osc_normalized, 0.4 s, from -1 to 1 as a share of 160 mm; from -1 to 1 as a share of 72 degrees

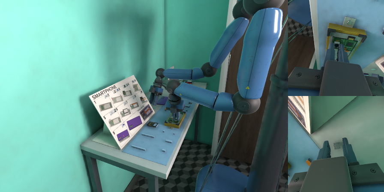R 593 -115 824, 20 31 -93, 85 -52 1, 32. L 381 64 832, -2 -31 -95, 100 -7 0, 11. Base. Camera 210 917 1309, 37 -85 -36, -92 -38 -5

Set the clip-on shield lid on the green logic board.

[0.000, 0.002, -0.020, 0.000, 0.000, 0.000, 0.32, -0.004, -0.004, -0.006, 0.000, 0.000, 0.000, 0.86, 0.000, 0.000, 0.000]
